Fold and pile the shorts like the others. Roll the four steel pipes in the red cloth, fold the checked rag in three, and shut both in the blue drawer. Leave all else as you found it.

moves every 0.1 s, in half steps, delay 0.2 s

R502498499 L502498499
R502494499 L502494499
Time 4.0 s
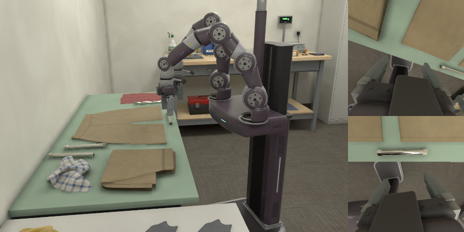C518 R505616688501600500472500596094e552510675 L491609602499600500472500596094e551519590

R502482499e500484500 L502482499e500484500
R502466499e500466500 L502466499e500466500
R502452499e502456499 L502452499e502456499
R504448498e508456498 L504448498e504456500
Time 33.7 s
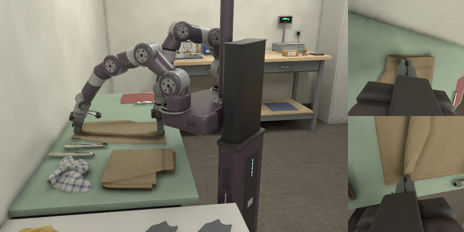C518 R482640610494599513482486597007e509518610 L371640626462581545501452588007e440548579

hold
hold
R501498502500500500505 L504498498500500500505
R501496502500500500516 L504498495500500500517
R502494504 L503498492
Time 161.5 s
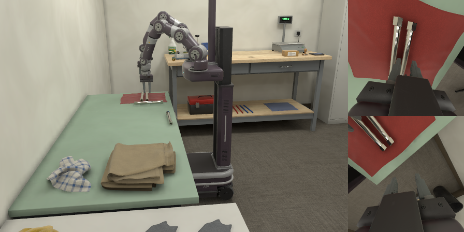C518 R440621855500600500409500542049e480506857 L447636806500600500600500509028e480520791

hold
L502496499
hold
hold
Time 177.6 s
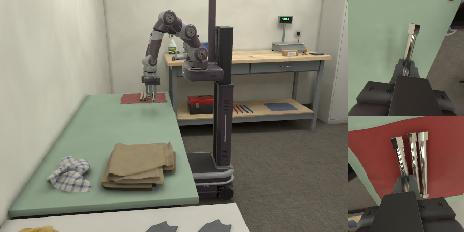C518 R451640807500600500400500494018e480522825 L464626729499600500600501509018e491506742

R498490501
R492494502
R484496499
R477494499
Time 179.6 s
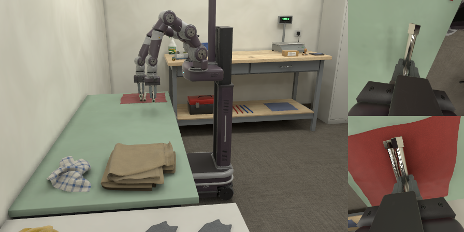C518 R437639806500600500400500494018e475526826 L464626729499600500600501509018e491506742

R502502504
R504502503500500500510
hold
hold
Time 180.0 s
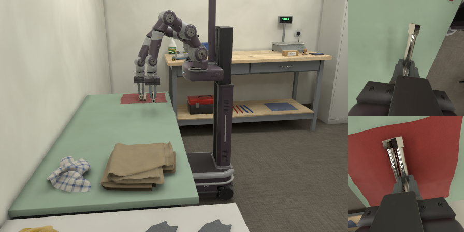C518 R437640806500600500400500494018e474527826 L464626729499600500600501509018e491506742

R501498502
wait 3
R501498502500502500494
hold
hold
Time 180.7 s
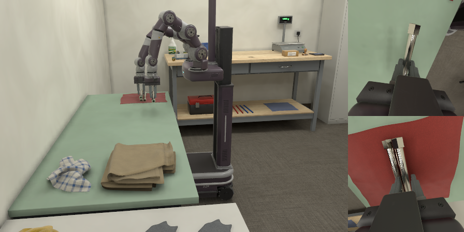C518 R437641806500600500400500494028e474527826 L464626729499600500600501509018e491506742

R503498501498498501504
hold
R501498502500500500507
hold
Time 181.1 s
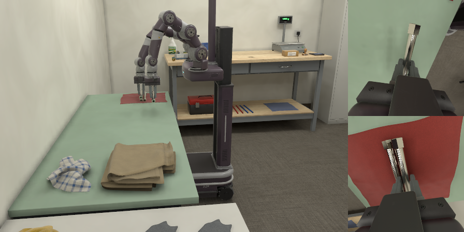C518 R437641806500600500400500494026e474527826 L464626729499600500600501509018e491506742

hold
R504494503
R504488503
R502480504
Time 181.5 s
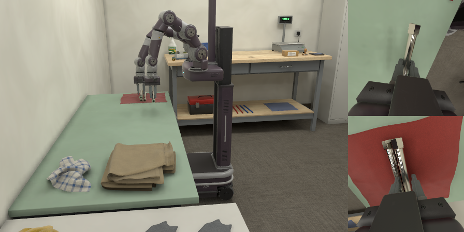C518 R437641806500600500400500494030e474527826 L464626729499600500600501509018e491506742

R501474502500500500503 L502498504
R502470504 L502498508
R502466504 L500496513
R502466504 L496496522
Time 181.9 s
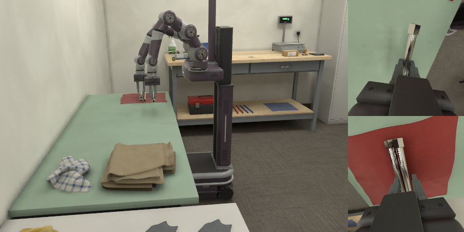C518 R437636806500600500400500494034e475525826 L464626729499600500600501509018e491506742

R502466504 L494496532
R502472504 L492496540
R501474506 L489496549500502500500
R500480513 L487496557
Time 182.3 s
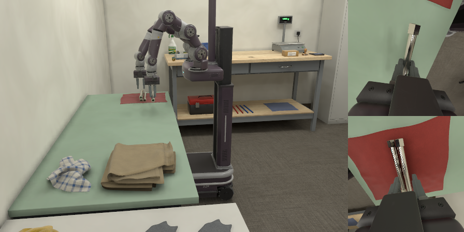C518 R437629806500600500400500494033e478520828 L463626735500600500600500509018e490505745

R499482521 L486496564
R498484535 L484496569
R494484548 L483496575
R491484561 L482496577
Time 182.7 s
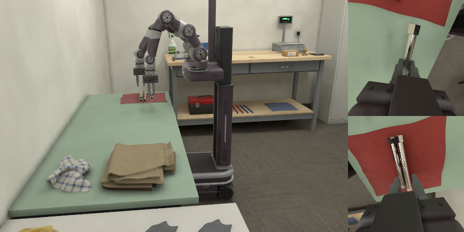C518 R437625810500600500400500494033e479517830 L460625747500600500600500509018e489505752

R491484570501498502500 L483496579
R491486577 L481496580
R491486582 L479496581501502502500
R489486583 L480496583
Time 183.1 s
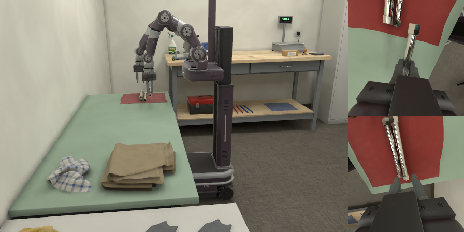C518 R435622823499600500400499493033e479513837 L456625763500600500600500509018e487505763

R489488583502498499500 L482496582
R491490577 L482496577
R491490570 L482496573502502499500
R493490560 L482496568
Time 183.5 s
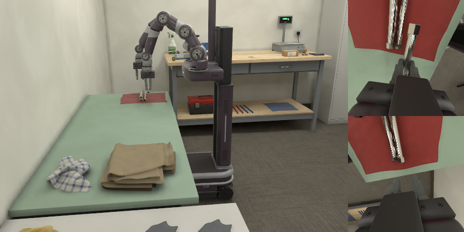C518 R433620840500600500400500492033e478510847 L452625781499600499600501508018e486507773

R493492551 L484498565
R497494538 L487498557
R499496523 L487498549
R501498511 L488496542
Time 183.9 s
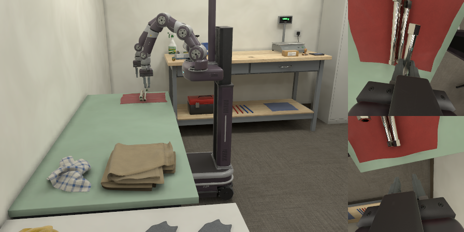C518 R431618853500600500400500492033e478510855 L448625796500600500600500507018e485509782

L493498533
L497498524
L498498514
hold
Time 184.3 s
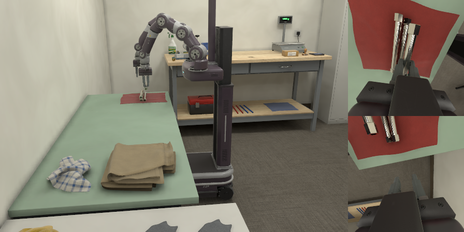C518 R431618855500600500400500492033e478510857 L446624804500600500600500507018e484512787

hold
hold
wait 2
R503498496
L503498496
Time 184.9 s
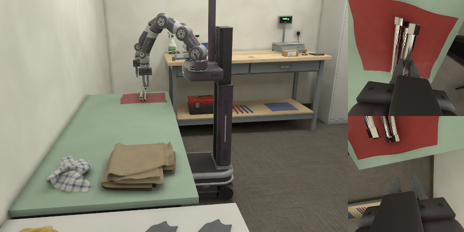C518 R431618855500600500400500492033e478510856 L446624806500600500600500507018e484512788

R503498496500498500500
hold
R502498499
hold
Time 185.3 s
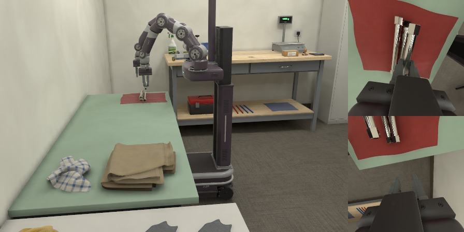C518 R431618855500600500400500491033e478510856 L446624805500600500600500507018e484512788

L501502502
L501510502
L498518501498502501500
L496524502
L496528502
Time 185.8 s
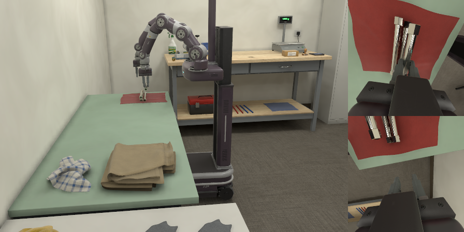C518 R431618855500600500400500491033e478510856 L446626806500600500600500507018e484513789

L496528502
L498526501
L498522501
L500516500
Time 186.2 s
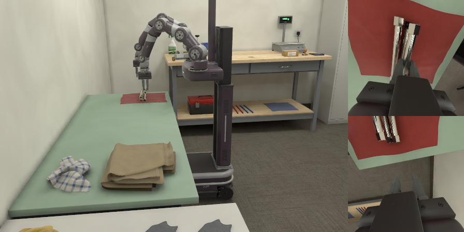C518 R431618855500600500400500491033e478510856 L444633806500600499600500506018e481518790

L500510500
L500508500
L502506499
L501506497
